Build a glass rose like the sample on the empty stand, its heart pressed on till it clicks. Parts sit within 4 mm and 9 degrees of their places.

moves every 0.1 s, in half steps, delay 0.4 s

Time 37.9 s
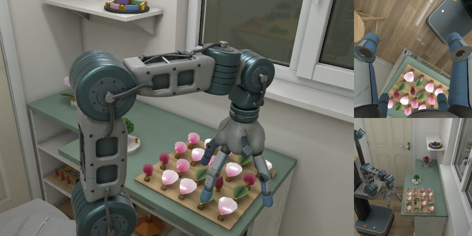C528 R540618411500600500433500574160t500407658i593500658m500593658r407500658e474552383

hold
R500494500
R500480500e500482500
R500464500e500464500
R500456500e500454500
R500458500e500456500
R500466500e500460500
R500482500e500478500
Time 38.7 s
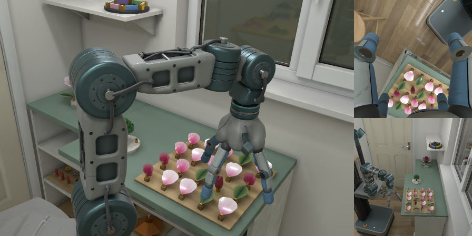C528 R540614411500600500433500574160t500407658i593500658m500593658r407500658e474548383

hold
R500500500
hold
hold
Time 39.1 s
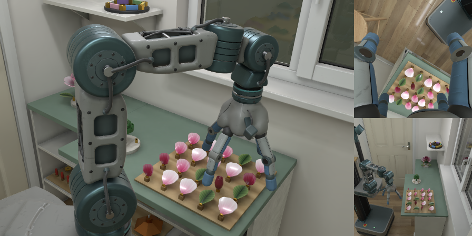C528 R540607411500600500433500574160t500407658i593500658m500593658r407500658e474541383

B500500502
B500500508
B500500519
B500500530
R500500503 B500500540
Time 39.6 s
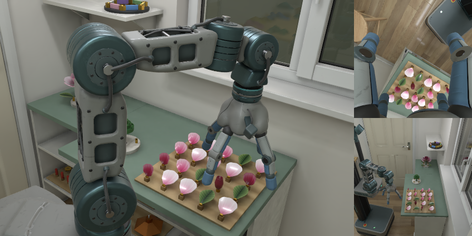C528 R540607411500600500433500574160t500407658i593500658m500593658r407500658e474541383

B500500549
B500500558
R498500501 B500500564
B500500569
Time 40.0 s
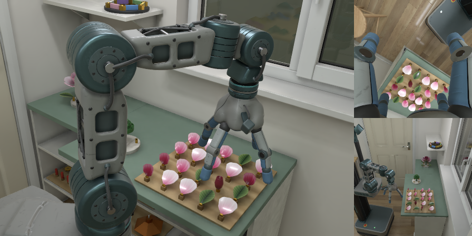C528 R538607418500600500429500571160t500407658i593500658m500593658r407500658e473541386

B500500573
B500500577
B500500578
B500500577
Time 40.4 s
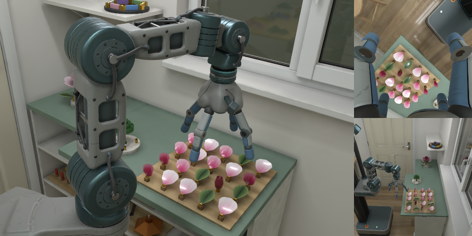C528 R527607441500600500417500556160t500407658i593500658m500593658r407500658e469541398

B500500575
B500500572
B500500567
B500500560
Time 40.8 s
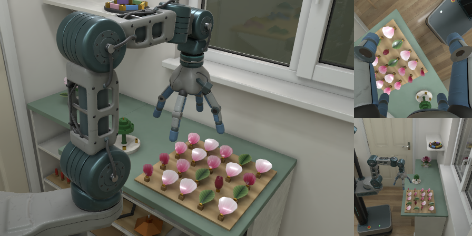C528 R508607465500600500406500534160t500407658i593500658m500593658r407500658e462541409

B500500552
B500500543
B500500534
R502500499 B500500524
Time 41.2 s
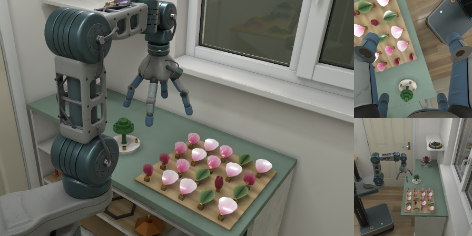C528 R489607480500600500401500516160t500407658i593500658m500593658r407500658e456541416

B500500513
B503500503
R502500499 B514500499
R501500502 B529500499
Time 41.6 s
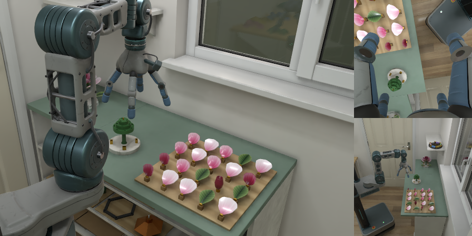C528 R473607490500600500400500501160t500407658i593500658m500593658r407500658e449541421

B543500499
B551500500
B552500500
B548500500
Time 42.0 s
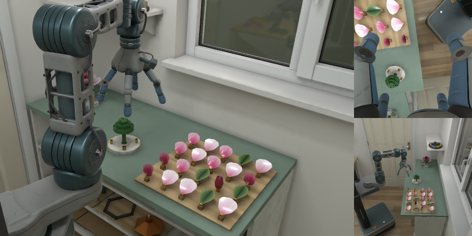C528 R471607492500600500400500500160t500407658i593500658m500593658r407500658e449541424

B539500500
B526500500
B511500499
B503500492
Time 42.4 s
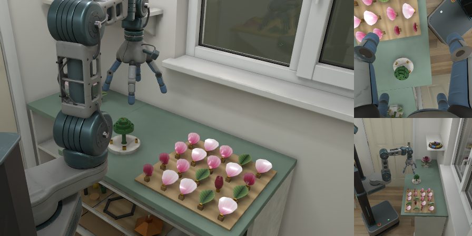C528 R471607516500600500400500500160t500407658i593500658m500593658r407500658e449541450

B502500480
B504500466
R503502500 B507500454
R503500498 B508499445
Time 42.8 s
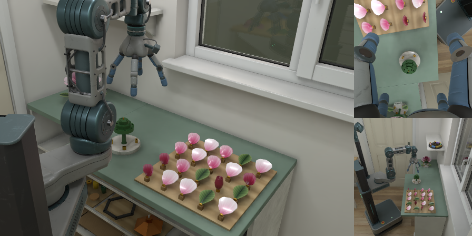C528 R472607526500600500400500500160t500407658i593500658m500593658r407500658e449541457

B509499437
B510499432
B511499428
B512499426
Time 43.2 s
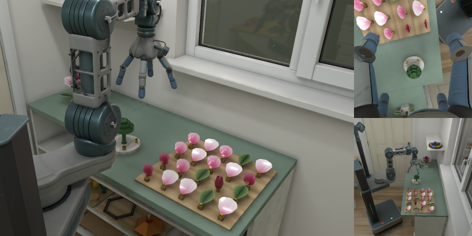C528 R482607522500600500400500509160t500407658i593500658m500593658r407500658e453541456

R502500499 B512499428
B510499432
B509499438
B508499445
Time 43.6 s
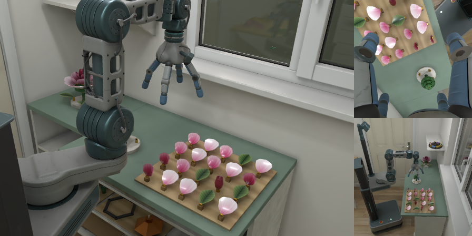C528 R505607511500600500404500529160t500407658i593500658m500593658r407500658e462541452

R500500503 B507499456
B506500467
B503500480
R498500501 B501500492
